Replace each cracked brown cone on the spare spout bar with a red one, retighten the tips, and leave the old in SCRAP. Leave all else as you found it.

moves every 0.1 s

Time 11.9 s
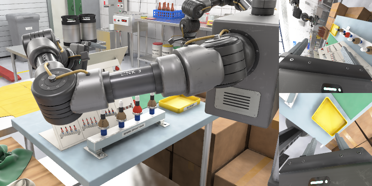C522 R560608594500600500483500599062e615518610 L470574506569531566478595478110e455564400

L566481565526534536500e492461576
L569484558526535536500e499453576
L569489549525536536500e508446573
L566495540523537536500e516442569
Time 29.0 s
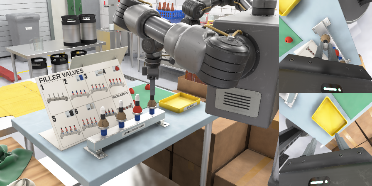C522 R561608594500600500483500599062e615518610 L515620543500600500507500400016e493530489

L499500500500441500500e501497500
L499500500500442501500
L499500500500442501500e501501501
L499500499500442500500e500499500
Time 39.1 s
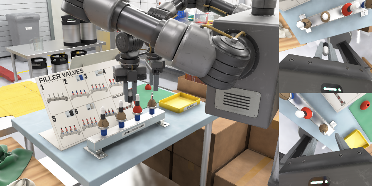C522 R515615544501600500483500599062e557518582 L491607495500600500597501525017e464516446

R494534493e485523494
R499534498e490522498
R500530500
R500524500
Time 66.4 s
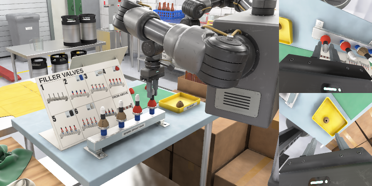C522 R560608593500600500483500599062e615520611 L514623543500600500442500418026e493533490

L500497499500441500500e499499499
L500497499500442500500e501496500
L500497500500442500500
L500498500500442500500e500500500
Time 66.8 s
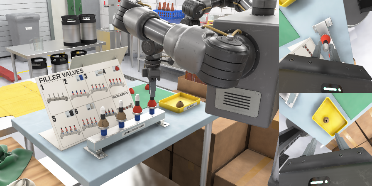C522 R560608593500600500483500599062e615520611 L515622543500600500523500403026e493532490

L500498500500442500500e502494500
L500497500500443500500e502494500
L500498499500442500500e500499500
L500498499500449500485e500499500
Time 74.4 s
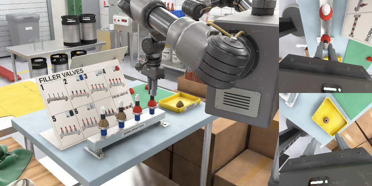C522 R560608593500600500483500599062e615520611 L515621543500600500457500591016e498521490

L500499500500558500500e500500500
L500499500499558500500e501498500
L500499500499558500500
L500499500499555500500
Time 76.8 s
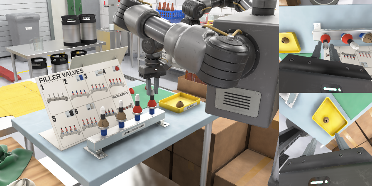C522 R560608593500600500483500599062e615520611 L515620543500600500413500451026e493531490

L500500499500444500500
L500499500500445500500e500501500
L500500500500445500500e500500500
L500500500500444500500e501497500
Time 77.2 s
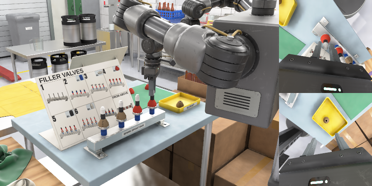C522 R560608593500600500483500599062e615520611 L515620543500600500484500401026e493531490

L500500500500444500500e500499500
L500499500500445500500e500500500
L500499500500445500500e500501500
L500500499500445500500e500500500
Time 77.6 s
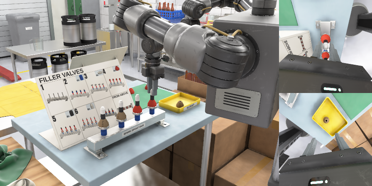C522 R560608593500600500483500599062e615520611 L514620543500600500559500419026e493531490

L500499499500444500500e500499500
L500499500500445500500e501500501
L500500500500445500500e502498501
L500500500500444500500
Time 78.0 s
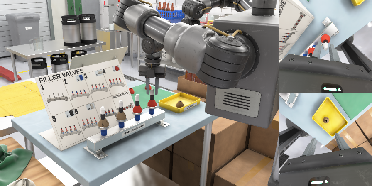C522 R560608593500600500483500599062e615520611 L514620543500600500599500486026e493530490

L500499499500449500500e500499500
L500500499500467500500
L500500500500488500500
L500500500
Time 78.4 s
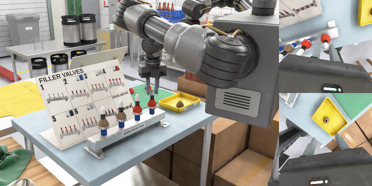C522 R560608593500600500483500599062e615520611 L514620543500600500597500525026e493530490

hold
L500500499500501500481
L500500499500508500500
L500499500500518500500
L500499500500533500500e505490501
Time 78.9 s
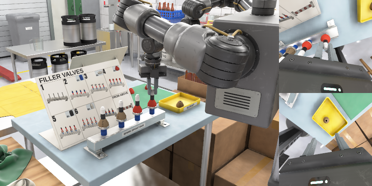C522 R560608593500600500483500599062e615520611 L515620543500600500599500513016e493530490

L499499500500547500500
L499499500500554500500e509483501
L499499500500556500500
L500499500500557500500
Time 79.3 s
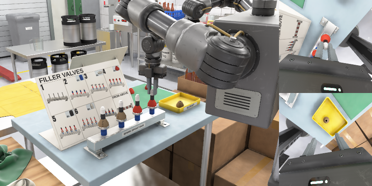C522 R560608593500600500483500599062e615520611 L515620543500600500583500444016e496524490

L500499500500556500500
L500499500500556500500e505493501
L500499500500557500500e500499500
L500499500500556500500
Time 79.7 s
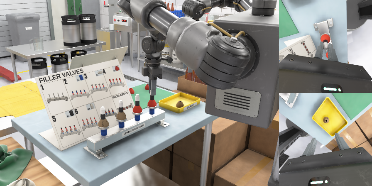C522 R560608593500600500483500599062e615520611 L515620543500600500517500401016e498521490

L500499500500556500500e501498500
L500499500500556500500e499502500
L500499500500556500500
L500499500500557500500e501499500
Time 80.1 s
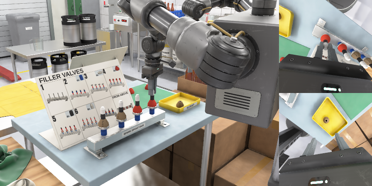C522 R560608593500600500483500599062e615520611 L515620543500600500441500419016e499520490

L500499500500557500500e498503500
L499499500500556500500
L499499500500556500500e501498500
L499499500500555500500e499502500
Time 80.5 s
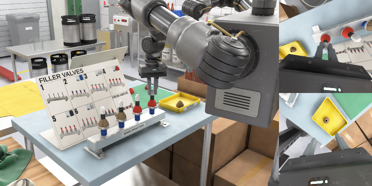C522 R560608593500600500483500599062e615520611 L515620543500600500401500488016e499520490

L499499500500554500500
L499499500500541500500e501499501
L499499500500528500500e499503501
L499499500500516500500
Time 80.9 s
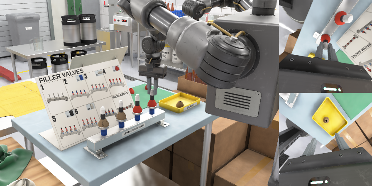C522 R560608593500600500483500599062e615520611 L515620543500600500409500542016e498521490

L500500500500496500500e501499500
hold
hold
hold
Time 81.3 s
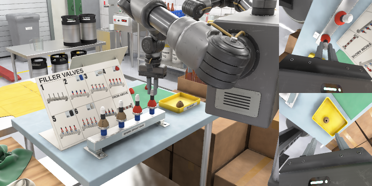C522 R560608593500600500483500599062e615520611 L515620543500600500409500542016e498521490

hold
L500500500500521500500e499501500
L500500500500539500515
L499500500500532500510
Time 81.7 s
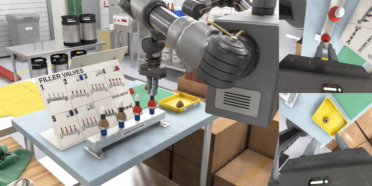C522 R560608593500600500483500599062e615520611 L515620543500600500428500569021e498520490

L499500499500514500500
hold
L501499500500500500506
L500494500
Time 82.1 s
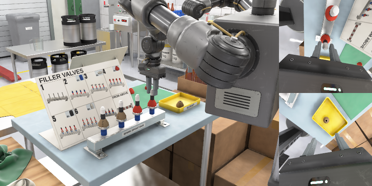C522 R560608593500600500483500599062e615520611 L514620543500600500432500573026e499520490

L500487500500500500518
L500479499
L500475499500500500506
L500478500
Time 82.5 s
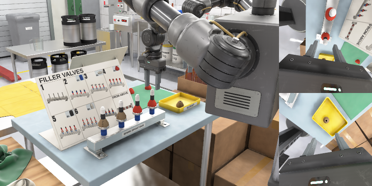C522 R560608593500600500483500599062e615520611 L515611543500600500432500573050e500514488

L500484500
L500492500
hold
hold
B501500501
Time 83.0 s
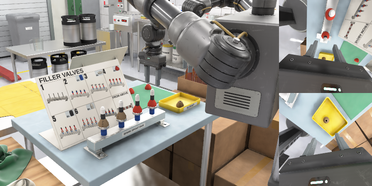C522 R560608593500600500483500599062e615520611 L514608543500600500432500573050e500512487

B506500511
B515500528
R496500500 L497501500 B525501545
L494502500 B531502557
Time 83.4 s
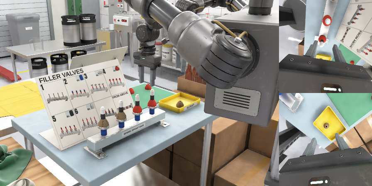C522 R548608593499600500476500597062e600520614 L506608540499600500427499568050e494512483

L493502499 B533502560
B529501551
B522501538
L507497500 B511500520
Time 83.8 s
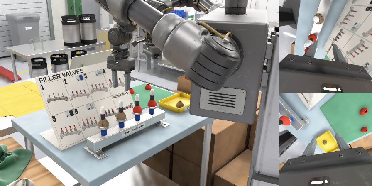C522 R514609590501600500462500592062e565520619 L480609531501600500417501556050e480512473

hold
R506499501 L506498501
hold
hold
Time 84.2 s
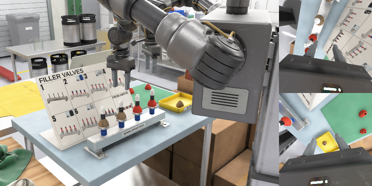C522 R515608590500600500461500592062e564520619 L482608530500600500417500556050e480512473

hold
hold
hold
hold
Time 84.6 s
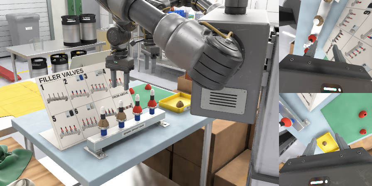C522 R514608590500600500461500592062e563520619 L481608530500600500417500555050e480512473

hold
L499500500
R499500498 L499500499500502500503
R500500493500498500500 L500500496500509500500
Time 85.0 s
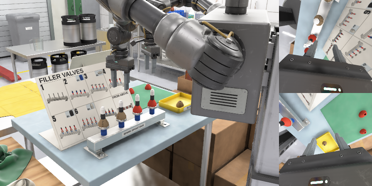C522 R514608590500600500461500592062e563520619 L481608530500600500417500556050e480512473

R502500486500496500500 L501500492500518500497
R502500477500493500500 L502500487500530500500
R502499470500491500500 L501499483500541500492
R501499467500491500500 L501499480500549500500e497487487
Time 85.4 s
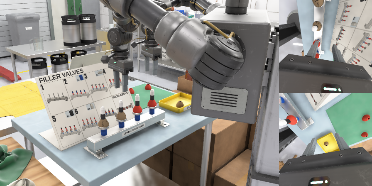C522 R515608581500600500453500588062e559519617 L482608526500600500446500584045e479508470

R502500471500492500500 L501500479500552500500e494491486
R502501479500494500500 L501501480500552500500
R501500488 L501503481500548500497
L502507483500541500500
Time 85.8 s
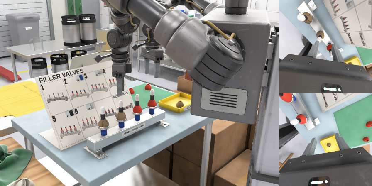C522 R515608572500600500445500584062e553517614 L482609517500600500516500599042e478503464

R500500499500499500500 L502512485500532500500
L501517489499521500500
L500519492499511500500
L500519496500504500500
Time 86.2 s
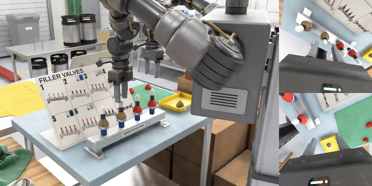C522 R515608572500600501445500583062e553517614 L482615512500600500548500588042e477505464

L500514499
L501509500
L500505500500500500500
hold
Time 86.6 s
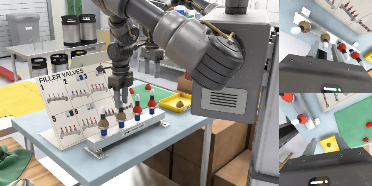C522 R515608572500600500445500583062e553517614 L482620512500600500549500587042e475508465

hold
hold
L500499499500500500484
L499499499500499500466
L499499500500492500500
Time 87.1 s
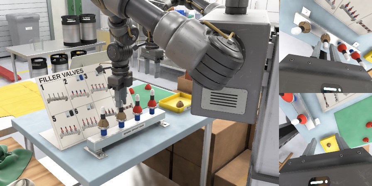C522 R515608572500600500445500583062e553517614 L482620512500600500547500588021e475508465

L499500500500482500500
L500500499500466500500
L500500499500452500500
L500500500500444500500
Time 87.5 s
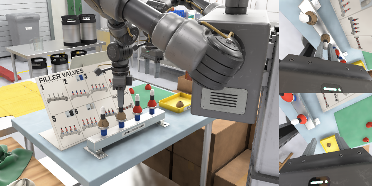C522 R515608572500600500445500583062e553517614 L482620512500600500496500600015e473510464

L500500500500443500500e492510496
L500500500500442500500
L500500500500442500500
L500500500501442500500
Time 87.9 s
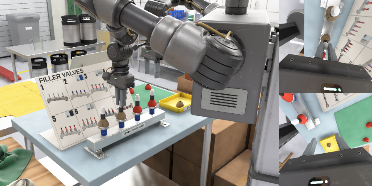C522 R515608572500600500445500583062e553517614 L482620512500600500431500572015e469515462

L500500500501442500500
L500500500501443500500e493510496
L500500500501443500500
L500500500500444500500
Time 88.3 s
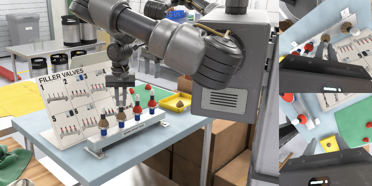C522 R515608572500600500445500583062e553517614 L482620512500600500401500488015e466520461

L500500500500443500500
L500500500501442500500
L500500500500443500500e495510497
L500500500500443500500
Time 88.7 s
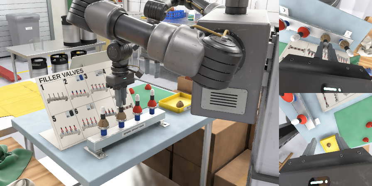C522 R515608572500600500445500583062e553517614 L482620512500600500441500419015e464525459

L500500500500443500500e497508499
L499500500500443500500e499500499
L499500500500443500500
L499500500500443500500e500499499
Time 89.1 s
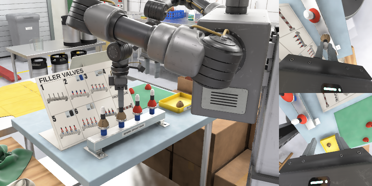C522 R515608572500600500445500583062e553517614 L482620512500600500509500400015e463527459

L499500500501443500500e500496498
L499500500500444500500
L499500499500443500500e500500500
L499500499500442500500e500500500
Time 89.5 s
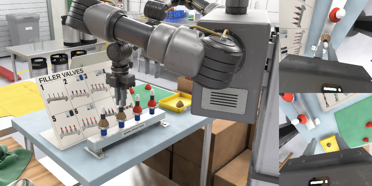C522 R515608572500600500445500583062e553517614 L482620512500600500579500439015e463527459

L499500499500443500500e499501499
L499500499500442500500e501499501
L499500499500443500500
L500500499500443500500e498506499
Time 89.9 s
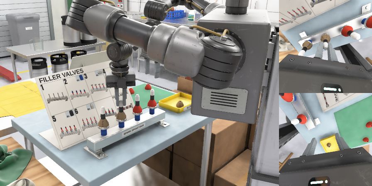C522 R515608572500600500445500583062e553517614 L482620512500600500599500517015e463527459

L499500499500446500500e498503498
L500500499500466500500
L500500499500486500500
hold
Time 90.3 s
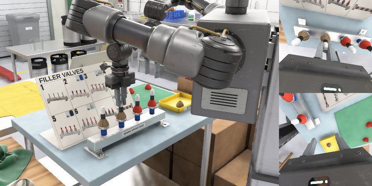C522 R515608572500600500445500583062e553517614 L482619512500600500577500563015e462528459

hold
L499500499500524500514
L499500499500547500509e504489502
L499500499500558500500
